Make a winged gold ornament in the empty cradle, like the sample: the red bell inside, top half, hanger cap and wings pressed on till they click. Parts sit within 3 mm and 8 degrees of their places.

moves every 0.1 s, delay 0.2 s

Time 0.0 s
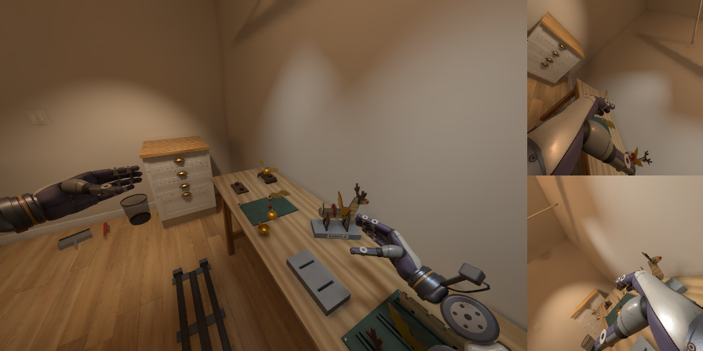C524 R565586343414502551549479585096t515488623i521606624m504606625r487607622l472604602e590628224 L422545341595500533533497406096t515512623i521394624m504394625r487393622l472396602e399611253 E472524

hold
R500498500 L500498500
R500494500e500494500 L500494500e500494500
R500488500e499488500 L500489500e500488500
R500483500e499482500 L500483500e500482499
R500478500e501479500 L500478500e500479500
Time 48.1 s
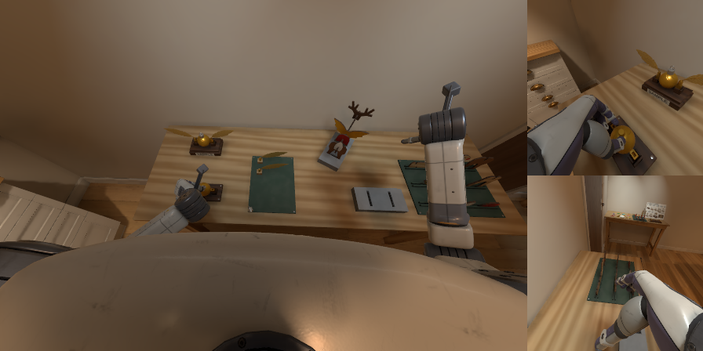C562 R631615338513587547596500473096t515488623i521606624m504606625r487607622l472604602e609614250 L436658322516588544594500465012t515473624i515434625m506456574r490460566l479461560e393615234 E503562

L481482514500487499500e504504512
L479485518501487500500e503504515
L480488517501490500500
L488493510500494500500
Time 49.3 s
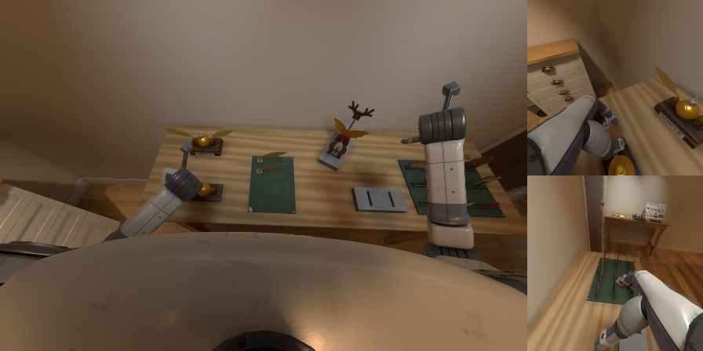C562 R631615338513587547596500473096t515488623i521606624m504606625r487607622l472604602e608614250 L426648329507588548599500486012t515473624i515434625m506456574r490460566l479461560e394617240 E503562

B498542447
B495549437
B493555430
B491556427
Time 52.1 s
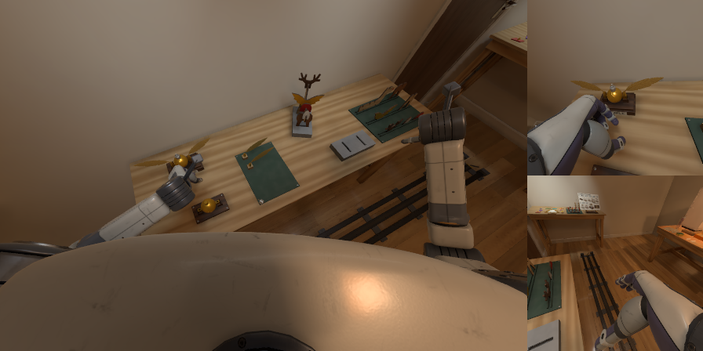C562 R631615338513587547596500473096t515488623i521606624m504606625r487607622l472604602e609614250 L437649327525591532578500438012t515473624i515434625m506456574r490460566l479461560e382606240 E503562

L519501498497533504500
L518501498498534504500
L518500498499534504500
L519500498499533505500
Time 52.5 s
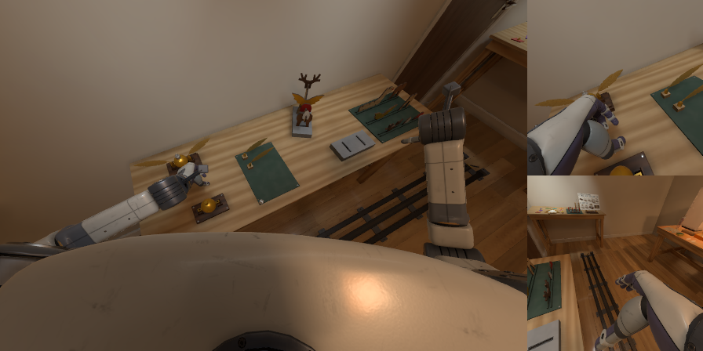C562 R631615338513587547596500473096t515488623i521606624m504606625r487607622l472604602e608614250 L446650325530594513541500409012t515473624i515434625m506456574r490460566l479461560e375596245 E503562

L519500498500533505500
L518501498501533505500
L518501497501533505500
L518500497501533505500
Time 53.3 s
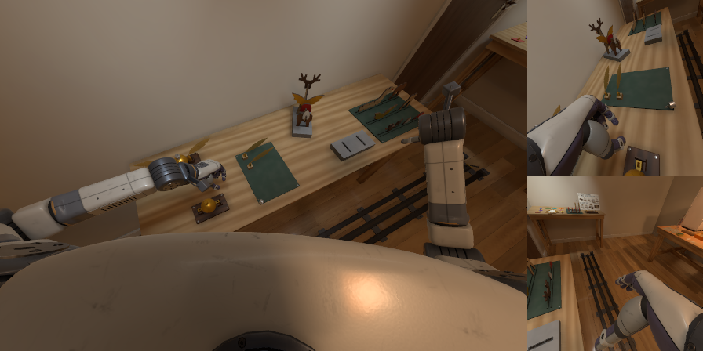C562 R631615338513587547596500473096t515488623i521606624m504606625r487607622l472604602e609614250 L461651322516598490449500414012t515473624i515434625m506456574r490460566l479461560e372587261 E503562

L516501496504534503500
L517501496504534503500
L517500497505534502500
L516501496505533501500
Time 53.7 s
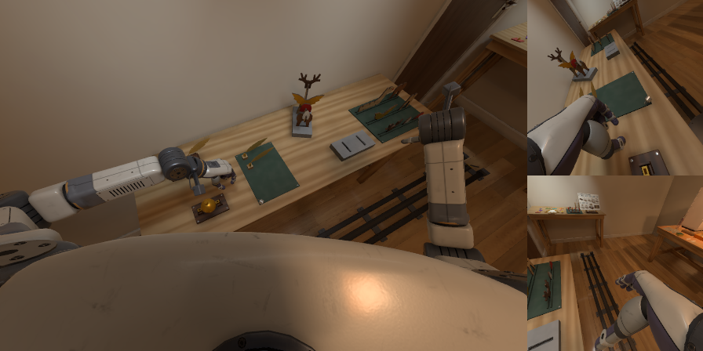C562 R631615338513587547596500473096t515488623i521606624m504606625r487607622l472604602e608614250 L467651320506599490416500446012t515473624i515434625m506456574r490460566l479461560e375586271 E503562

L515501496505533501500
L515501496505533500500
L514501496505533499500e517503522
L514502496505534499500
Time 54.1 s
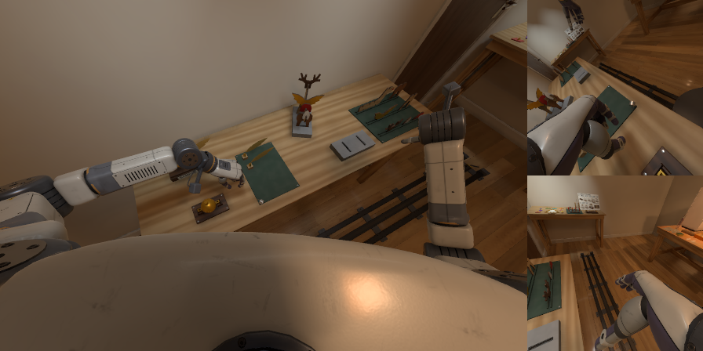C562 R631615338513587547596500473096t515488623i521606624m504606625r487607622l472604602e608614250 L474651319500600496400500492012t515473624i515434625m506456574r490460566l479461560e381588280 E503562

L514502497505533499500
L514502496505534498500
L513502496505533497500
L512502497504533496500
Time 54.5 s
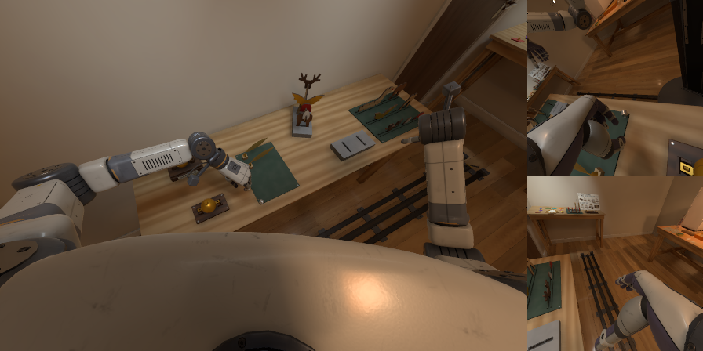C562 R631615338513587547596500473096t515488623i521606624m504606625r487607622l472604602e609614250 L480652317501600503408500539012t515473624i515434625m506456574r490460566l479461560e389590289 E503562

L512503497504533496500
L512503498503533496500
L511504498503533496500
L511504498502533495500
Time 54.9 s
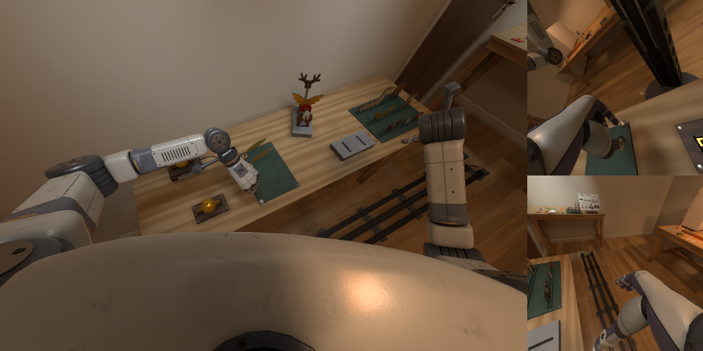C562 R631615338513587547596500473096t515488623i521606624m504606625r487607622l472604602e609614250 L485653316509599507435500576012t515473624i515434625m506456574r490460566l479461560e398592296 E503562

L510504498502534495500e527499518
L510504498501533495500
L509505499501533495500
L509506499500533495500
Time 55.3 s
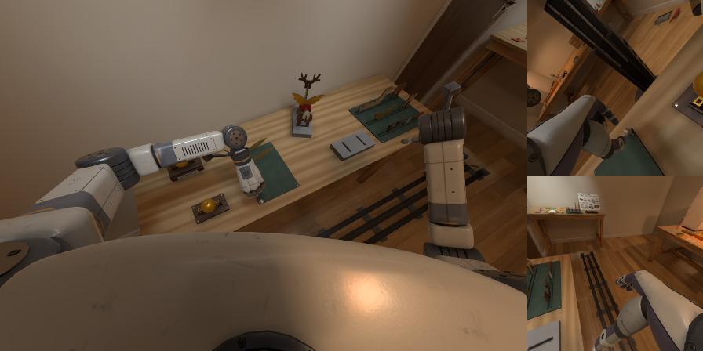C562 R631615338513587547596500473096t515488623i521606624m504606625r487607622l472604602e609614250 L490654315518598504478500598012t515473624i515434625m506456574r490460566l479461560e409593303 E503562

L508507500499533495500
L507508500498532496500
L505509501498530496500
L503513501499523497500
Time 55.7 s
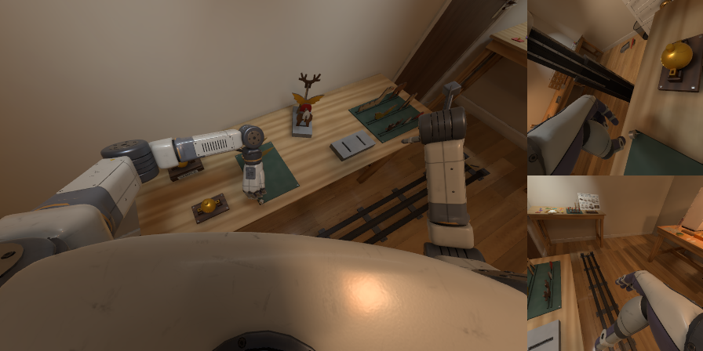C562 R631615338513587547596500473096t515488623i521606624m504606625r487607622l472604602e609614250 L494657314525597493525500597012t515473624i515434625m506456574r490460566l479461560e420593308 E503562

L501515500500514498500
L500511499500506499500
hold
hold
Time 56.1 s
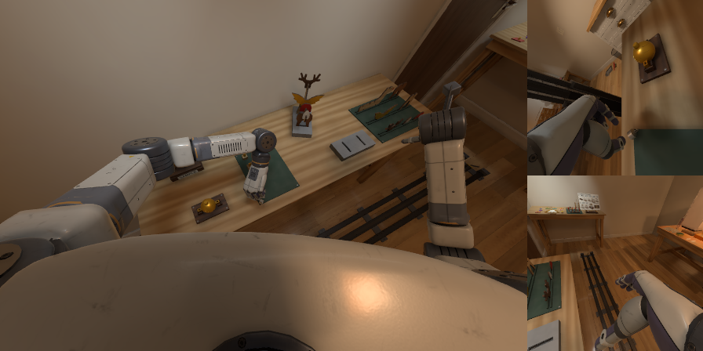C562 R631615338513587547596500473096t515488623i521606624m504606625r487607622l472604602e608614250 L495662314525595483555500583012t515473624i515434625m506456574r490460566l479461560e429594311 E503562

hold
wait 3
L500507500
L499515500500499500500e504502499
L499521500499498500500
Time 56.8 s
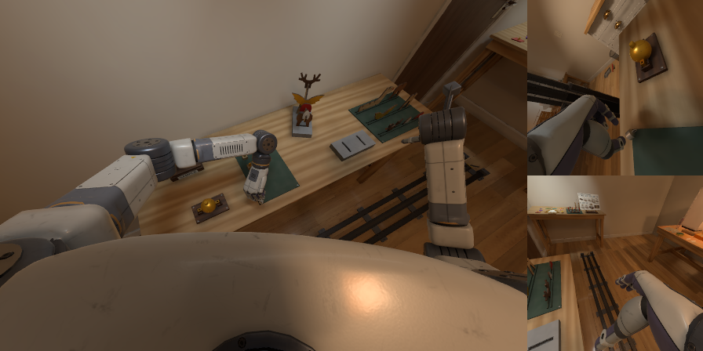C562 R631615338513587547596500473096t515488623i521606624m504606625r487607622l472604602e609614250 L495663314526595483557500582012t515473624i515434625m506456574r490460566l479461560e430594310 E503562

L500523501500498500500
L500522500
L500518499
L500510500
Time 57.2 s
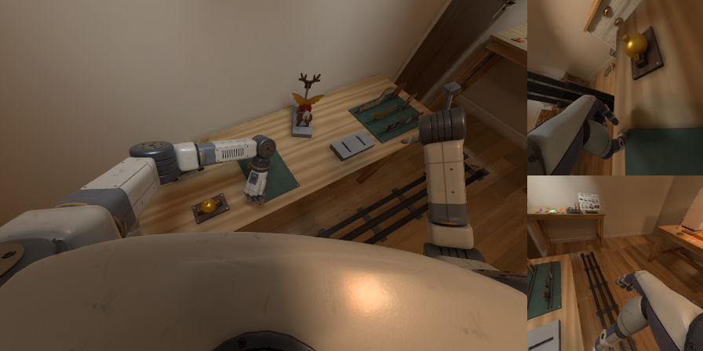C562 R631615338513587547596500473096t515488623i521606624m504606625r487607622l472604602e608614250 L495671314526595483555500584012t515473624i515434625m506456574r490460566l479461560e432597309 E503562

hold
L500500500500499500500
hold
hold
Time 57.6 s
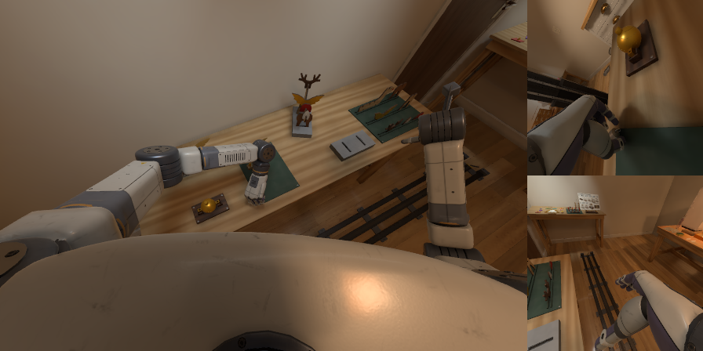C562 R631615338513587547596500473096t515488623i521606624m504606625r487607622l472604602e608614250 L495676314526595483555500584012t515473624i515434625m506456574r490460566l479461560e434599308 E503562

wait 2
Lt500496500i500505500
hold
Lt500496500i500505500
Lt500496500i500506500
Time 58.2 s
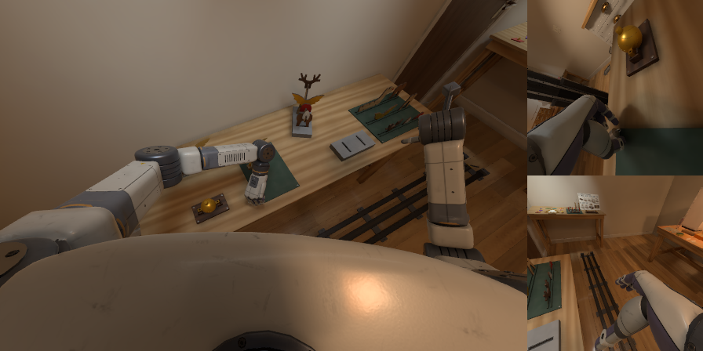C562 R631615338513587547596500473096t515488623i521606624m504606625r487607622l472604602e608614250 L495676314526595483554500584011t515472624i515435626m506456574r490460566l479461560e433599308 E503562

Lt500496500i500505500
Lt500496500i501506500
Lt500496500i501506500
Lt500496500i501506500
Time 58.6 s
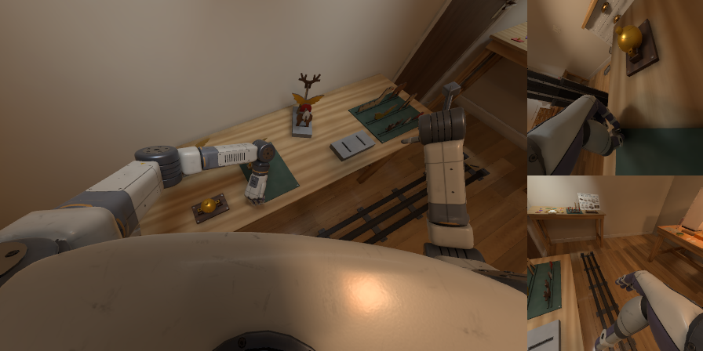C562 R631615338513587547596500473096t515488623i521606624m504606625r487607622l472604602e608614250 L495675314526595483554500584003t515467624i516442626m506456574r490460566l479461560e433599308 E503562

Lt500496500
Lt500496500
Lt500499500i500503499
Lt501494498i501507498m500500499r500500499l500500499
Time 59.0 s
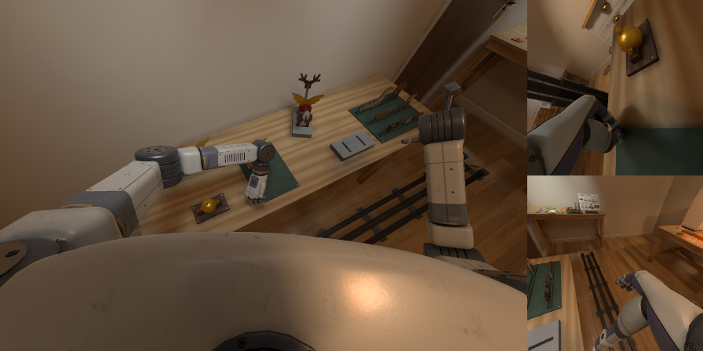C562 R631615338513587547596500473096t515488623i521606624m504606625r487607622l472604602e608614250 L495675314526595483554500584000t515462624i517448626m506456574r490460566l479461560e433599308 E503562

Lt501489496i502512496m500500497r500500497l500500497
Lt502485494i503514494
Lm500500497r500500497
Lt501485495i501515494m500500497r500500497l501499497
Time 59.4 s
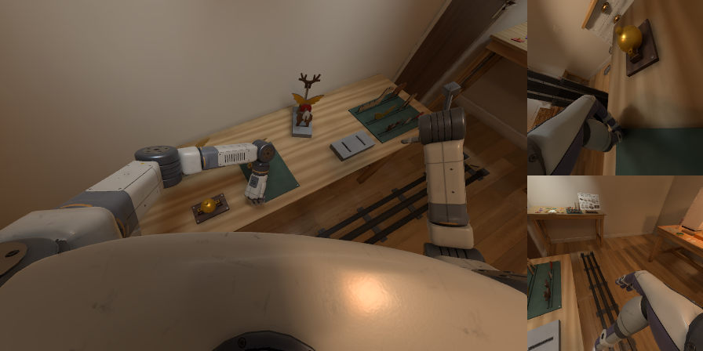C562 R631615338513587547596500473096t515488623i521606624m504606625r487607622l472604602e608614250 L495675314526595483554500584000t515462624i517450625m506456573r490460565l479461559e433599308 E503562

Lm500500497
Lt502487495m500500497r500500497
Lt505487495m500500497r500500497l500500498
L500499500t506488496i498512495m500500497l500500498
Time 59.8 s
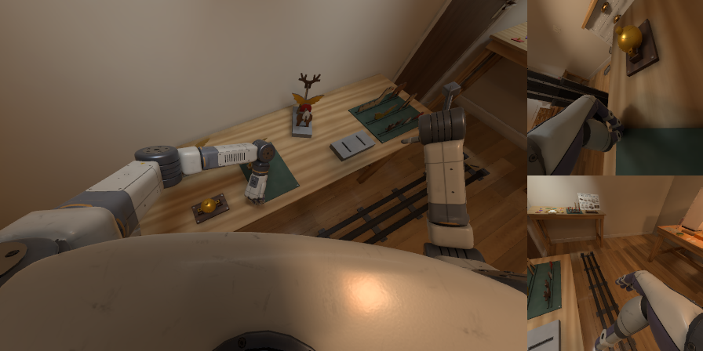C562 R631615338513587547596500473096t515488623i521606624m504606625r487607622l472604602e608614250 L495675314526595483554500584000t514459624i522451625m506456569r490460561l479460555e433599308 E503562

L500495500t507490497i498510496m500500497r500499497l500500498
L500491500t507491497i498508496m500500497l500499498
L500486500t508491498i500506498
L500484501t508492498m500499498r499499499
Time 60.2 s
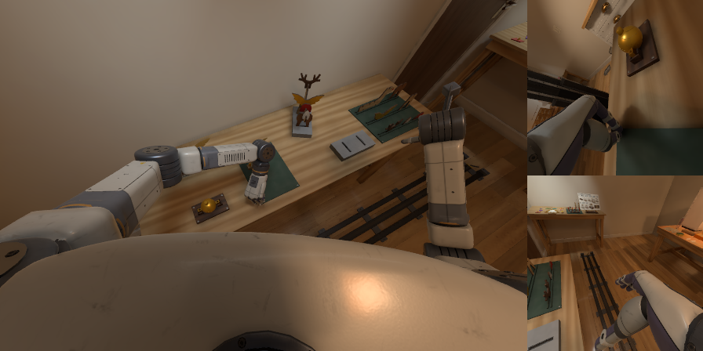C562 R631615338513587547596500473096t515488623i521606624m504606625r487607622l472604602e608614250 L495675314526595483554500584000t511460624i518452625m506456566r491460558l479460553e433598308 E503562

L500485501i501506498l500499499
L500488500t507493498m500499500r499498499
L500493500r500499500
L500497500m500500501l500500501
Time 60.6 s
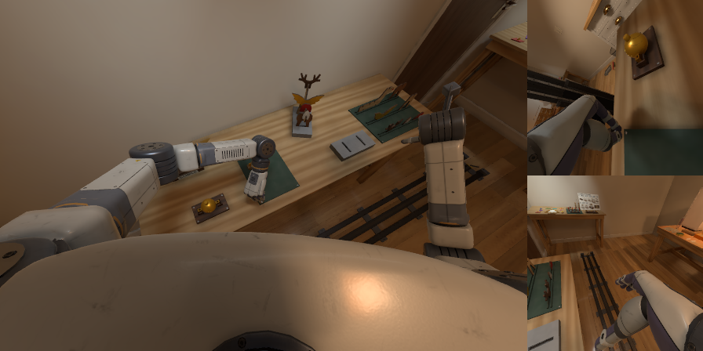C562 R631615338513587547596500473096t515488623i521606624m504606625r487607622l472604602e609614250 L495669314526595483554500584000t512461624i517450625m506455563r490459557l479459551e431596309 E503562

Lt506493498r500500501
hold
Lm500500501l501501501
Li501506498
hold
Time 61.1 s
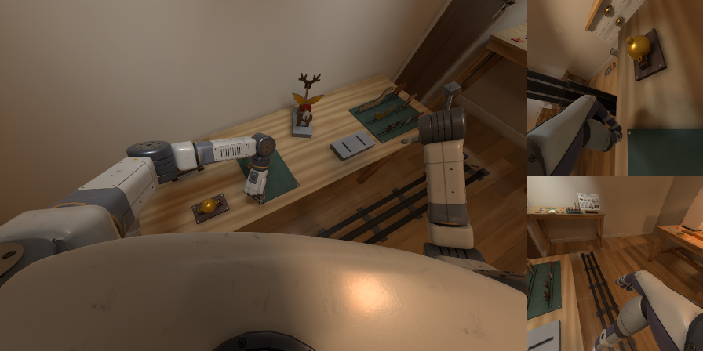C562 R631615338513587547596500473096t515488623i521606624m504606625r487607622l472604602e608614250 L495667314526595483554500584000t513461624i517450625m506455564r490458557l478458552e430596310 E503562

hold
L495498499501493502500
L490496497503485504500
L485495496505477506500
L483493495505472508500e467496492
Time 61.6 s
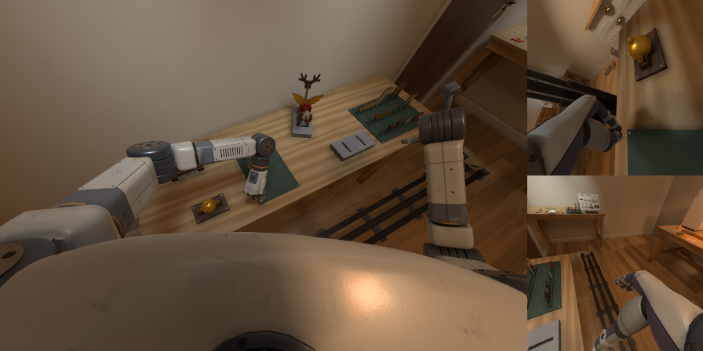C562 R631615338513587547596500473096t515488623i521606624m504606625r487607622l472604602e608614250 L494667314525595484551500586000t513461624i517450625m506455565r490458557l479459553e429596309 E503562

L483492496504469510500
L484492496503467511500
L485493496502467511500
L486492497502468511500
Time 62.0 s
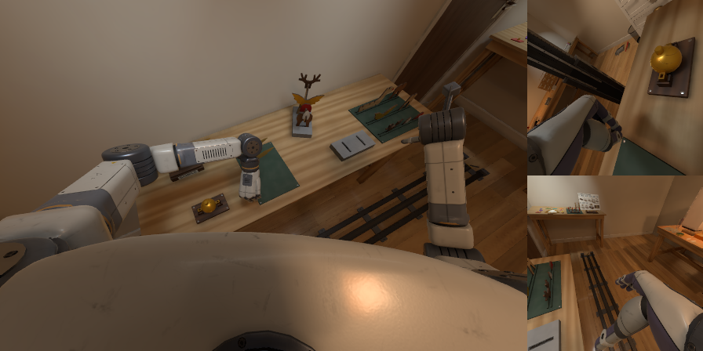C562 R631615338513587547596500473096t515488623i521606624m504606625r487607622l472604602e609614250 L488664313517598499516498599000t513461624i517450625m506455565r490458557l479459553e417595306 E503562

L486493497500468511500
L486493498499467510500
L486493498497467510500e479494491
L487493499496468511500
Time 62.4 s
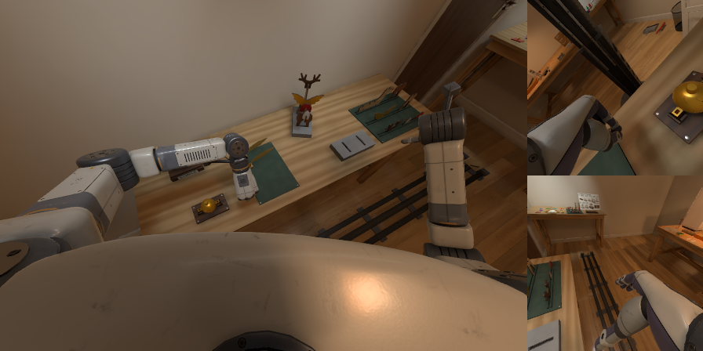C562 R631615338513587547596500473096t515488623i521606624m504606625r487607622l472604602e608614250 L481661312500600506471494595000t513461624i517450625m506455565r490458557l479459553e406594301 E503562

L488493499495468510500
L488494499495467510500
L487494499493467509500
L487494500492468508500
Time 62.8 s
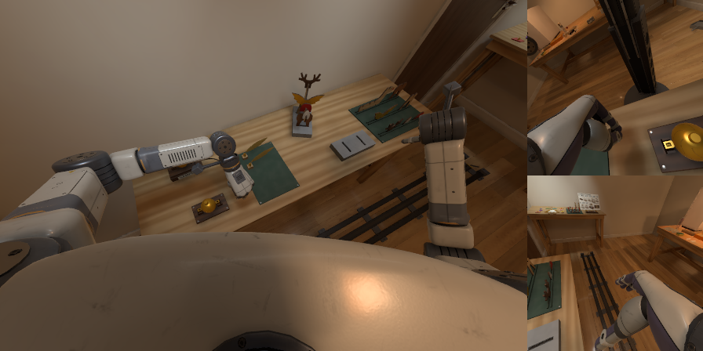C562 R631615338513587547596500473096t515488623i521606624m504606625r487607622l472604602e609614250 L475658311484599497432491572000t513461624i517450625m506455565r490458557l479459553e398591297 E503562

L486494501492467507500
L486495501491468506500
L486495500490468505500
L486495500490468504500e480490483
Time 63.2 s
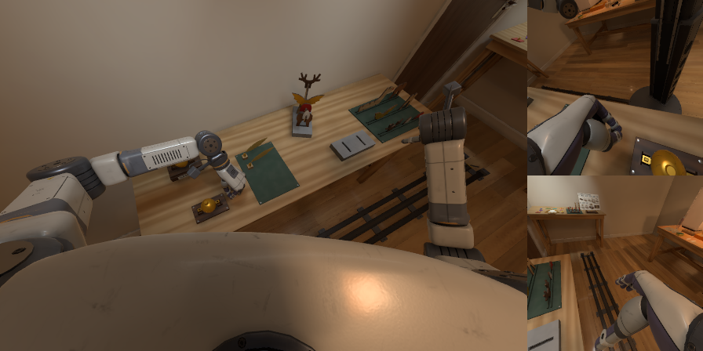C562 R631614338513587547596500473096t515488623i521606624m504606625r487607622l472604602e609614250 L469655310478595477407487534000t513461624i517450625m506455565r490458557l479459553e391589292 E503562

L485495500490467503500e479488481
L485495500489467502500e479488479
L485496500489467500500
L485496500489467499500
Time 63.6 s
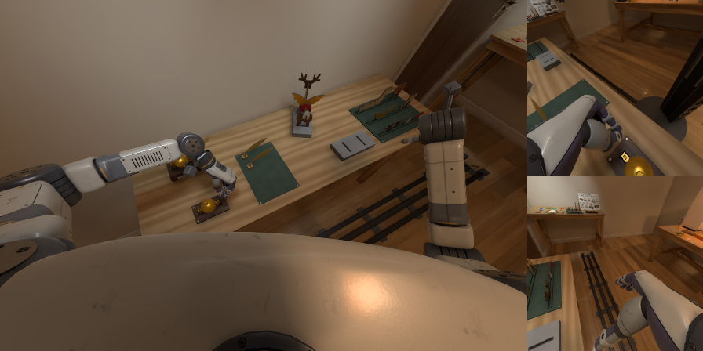C562 R631615338513587547596500473096t515488623i521606624m504606625r487607622l472604602e609614250 L464653309488589456402483491000t513461624i517450625m506455565r490458557l479459553e382586284 E503562

L485496499489468498500
L485497498489468497500
L485497498490468495500
L485497497491467494500
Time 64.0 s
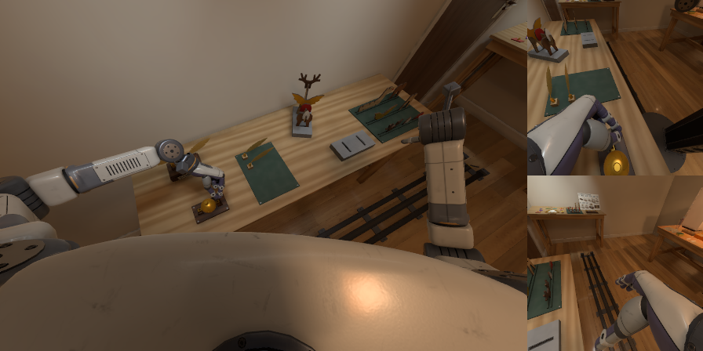C562 R631615338513587547596500473096t515488623i521606624m504606625r487607622l472604602e609614250 L459651309514581442416479451000t513461624i517450625m506455565r490458557l479459553e374581274 E503562

L486498497492468494500
L486498497492468493500
L487499496493468491500
L488499495494468491500
